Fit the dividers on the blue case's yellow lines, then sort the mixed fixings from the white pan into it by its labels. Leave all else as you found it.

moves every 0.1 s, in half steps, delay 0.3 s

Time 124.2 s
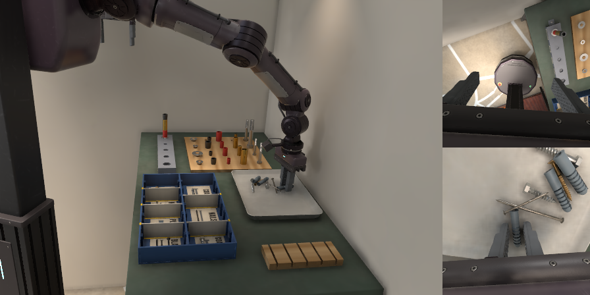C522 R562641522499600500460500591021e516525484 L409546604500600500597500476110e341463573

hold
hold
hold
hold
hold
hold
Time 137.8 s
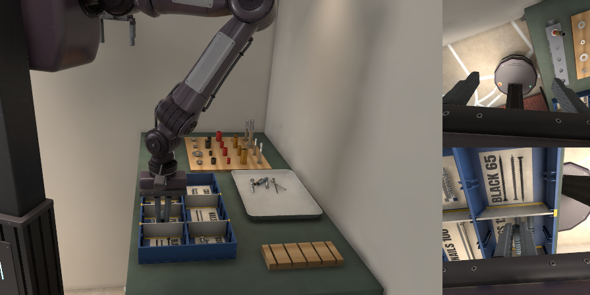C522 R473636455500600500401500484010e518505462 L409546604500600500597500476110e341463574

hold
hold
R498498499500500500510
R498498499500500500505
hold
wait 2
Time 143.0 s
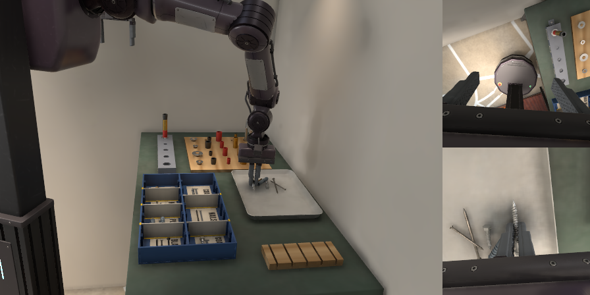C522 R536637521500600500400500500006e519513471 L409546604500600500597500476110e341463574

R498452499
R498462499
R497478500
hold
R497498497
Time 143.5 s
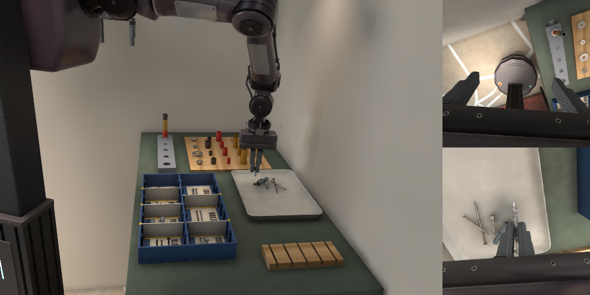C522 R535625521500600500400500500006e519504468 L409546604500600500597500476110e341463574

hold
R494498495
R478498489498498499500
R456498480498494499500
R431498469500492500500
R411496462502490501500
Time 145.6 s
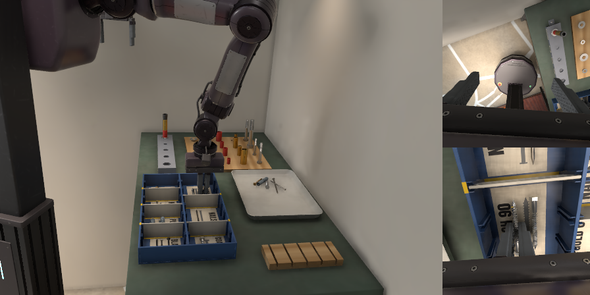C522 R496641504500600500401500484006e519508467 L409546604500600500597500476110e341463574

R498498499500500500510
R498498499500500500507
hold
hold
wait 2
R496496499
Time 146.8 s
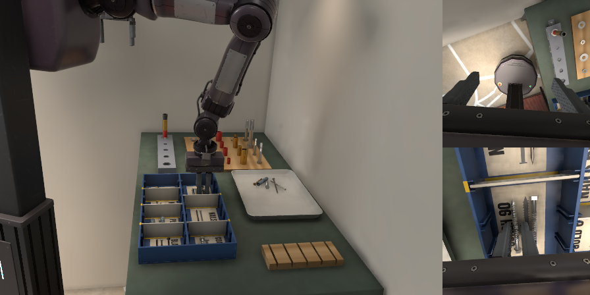C522 R496638504500600500401500484013e519505466 L409546604500600500597500476110e341463574

R578466523500478497500
R603486529500472497500
R613496532500468497500
R613500532500468497500
R610498532500468494500
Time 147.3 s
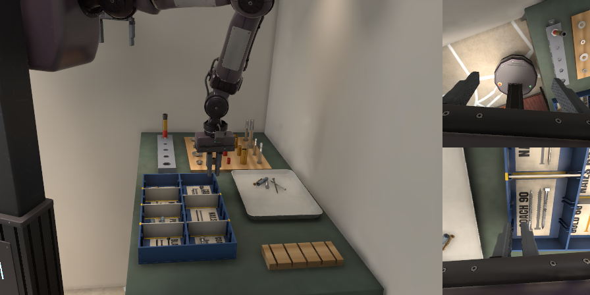C522 R512624509501600500405501469013e518495463 L409546604500600500597500476110e341463574

R610498532500468494500
R607498533500470494500
R595498528500472494500
R581498523500476497500
R562498517500482497500
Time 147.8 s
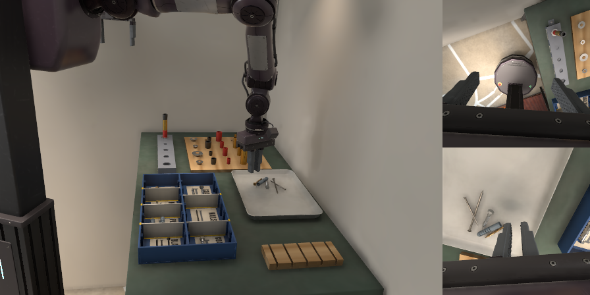C522 R541624517504600501417504444013e519503467 L409546604500600500597500476110e341463574

R540498511500488497500
R519496503500494497500
hold
hold
hold
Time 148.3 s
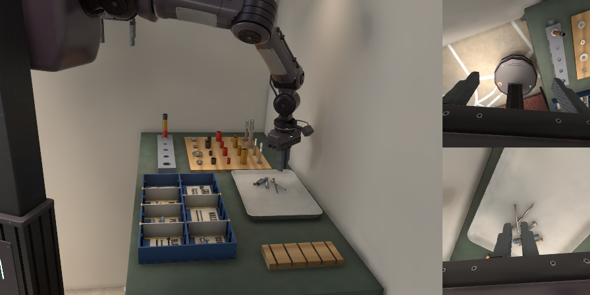C522 R559624523506600501429505430013e519511472 L409546604500600500597500476110e341463574

R500516497499500502497
R503536497500498503500
R500550497500496503500
R500554494499496504500
R498548496
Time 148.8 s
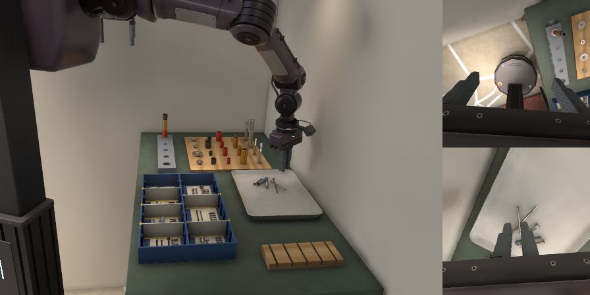C522 R559627522505600500429504430013e519514474 L409546604500600500597500476110e341463574

R498536496
R497522497
R497514497
hold
R496500499
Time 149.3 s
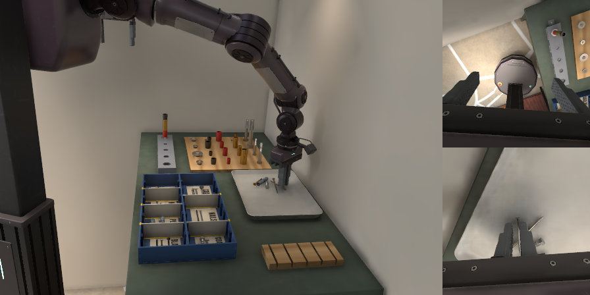C522 R560640522503600500430502428010e517523480 L409546604500600500597500476110e341463574

R496498499500500500490
hold
hold
hold
hold
hold
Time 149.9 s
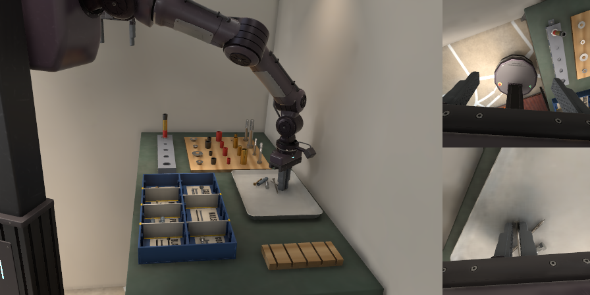C522 R560641522503600500430502428007e517524480 L409546604500600500597500476110e341463574

hold
hold
R497486497
R497472497
R498466499
R497462497
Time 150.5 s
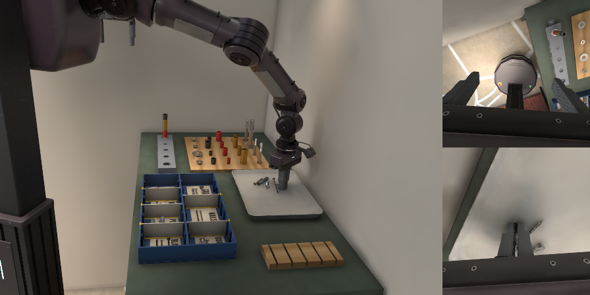C522 R560640522503600500430502428004e517523480 L409546604500600500597500476110e341463574

R497454497
R497446497
R497450497
R498462499
R497478500
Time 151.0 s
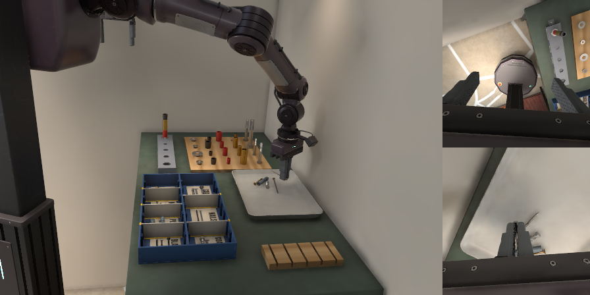C522 R560629522503600500430502428004e519515475 L409546604500600500597500476110e341463574

hold
hold
hold
R478498486500504500500
R456498475500510500500
R432496465503514500500
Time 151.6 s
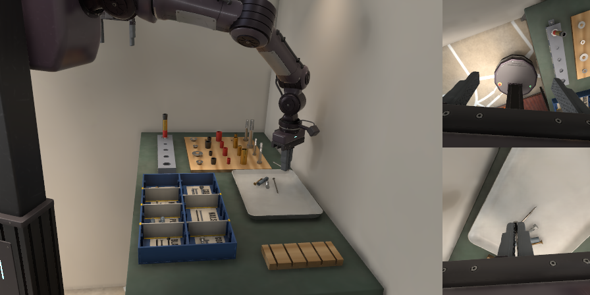C522 R560624522503600500430502428004e519512473 L409546604500600500597500476110e341463574

R413496456502516501500
R399498449502520501500
R391498445502522501500
R387498444500522503500e491460474
R388500442500522503500e492470479
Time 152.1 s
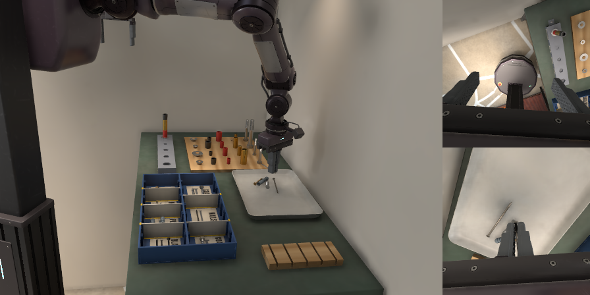C522 R544624514503600500422502437004e519499465 L409546604500600500597500476110e341463574

R389500445500522503500
R388498442499522502500
R390498444500524500500
R388498442500524503500
R387498444500522503500
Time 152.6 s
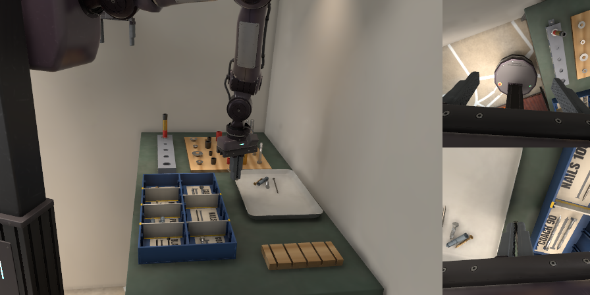C522 R513624498501600500410501456004e516488460 L409546604500600500597500476110e341463574

R389500445500522503500
R396504446500520503500
R409512452500518500500
R441536470500512500500
R475556486
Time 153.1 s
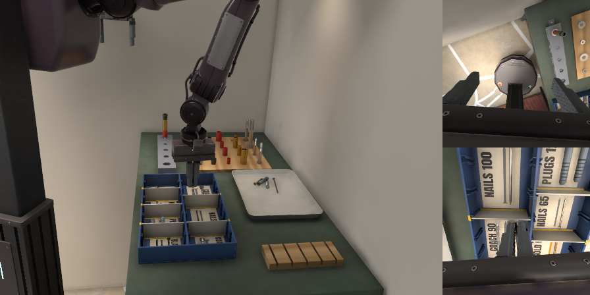C522 R483624483499600500403499477004e517490461 L409546604500600500597500476110e341463574

R493558496
R497546500
R498534499
R497524497
R497512497
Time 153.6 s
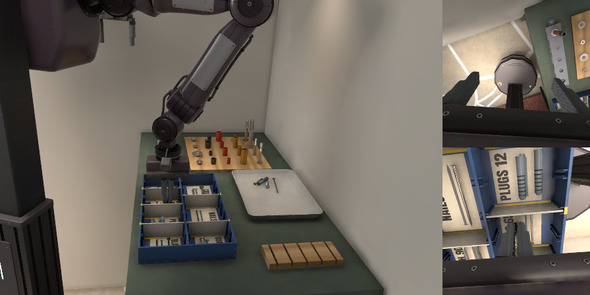C522 R473636478499600500401499484004e518506464 L409546604500600500597500476110e341463574

hold
hold
hold
R498500499500500500510
R498500499500500500509
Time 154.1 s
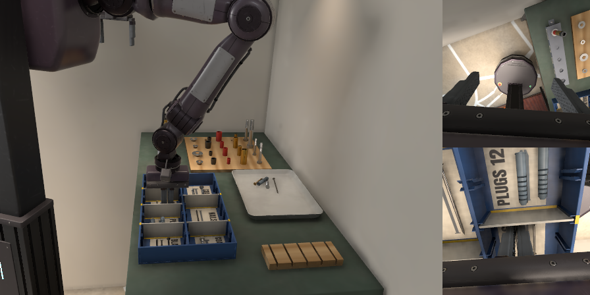C522 R473641478499600500401499484004e518509465 L409546604500600500597500476110e341463574

R497498500
hold
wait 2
R498488499
R498466499
R498444499
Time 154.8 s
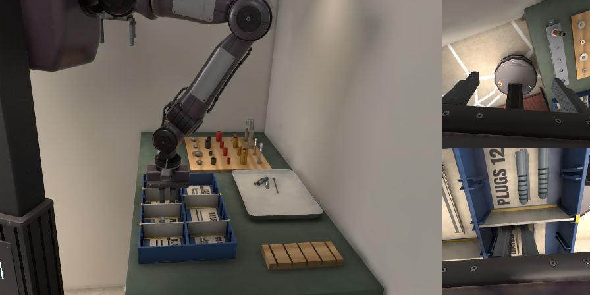C522 R472641478499600500401499484013e518509465 L409546604500600500597500476110e341463574

R501428498
R525434514501502498500
R561458537500504500500
R587480552500504500500
R602494560500506500500
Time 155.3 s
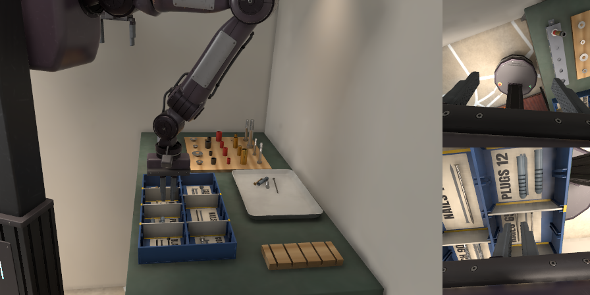C522 R474628478499600500401499484013e518493462 L409546604500600500597500476110e341463574

R603500561500506500500
R603500561500506500500
R602498563
R600498561500504500500
R599498563498506499500
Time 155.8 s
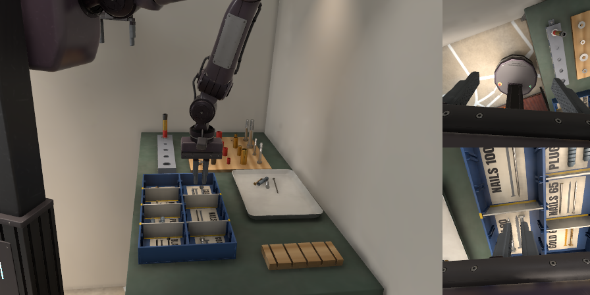C522 R500624494499600500401499488013e517488461 L409546604500600500597500476110e341463574

R602498563500506497500
R602500563501506498500
R602500560
R594498556500504500500
R584498550500506497500
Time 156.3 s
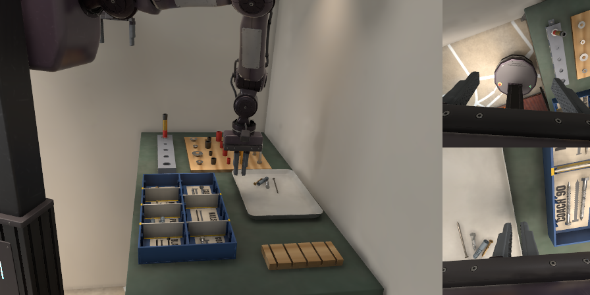C522 R529624512499600500400499494013e519499465 L409546604500600500597500476110e341463574

R566498540500504497500
R546498527
R525496517
R509496505
hold
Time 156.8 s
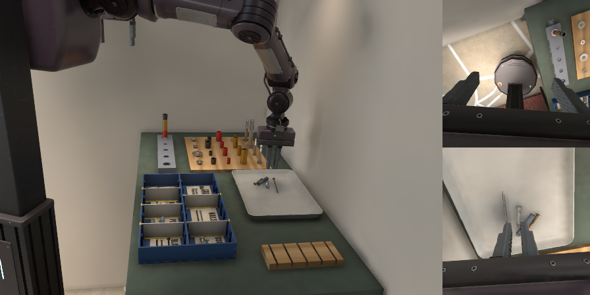C522 R552624526499600500400499497013e519513474 L409546604500600500597500476110e341463574

hold
R498498499500502500500
R498498499
hold
R497508497
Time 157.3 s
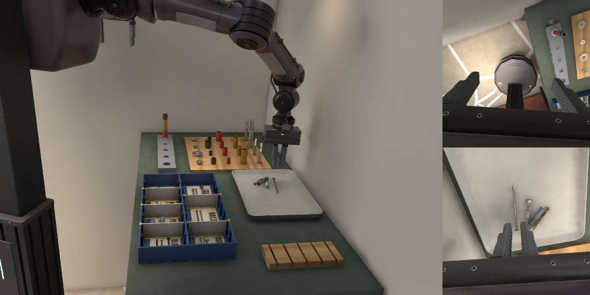C522 R554624527500600500400500498013e519514476 L409546604500600500597500476110e341463574

R498524493
R498542490e496522520
R498554490
R498552496
R497542495
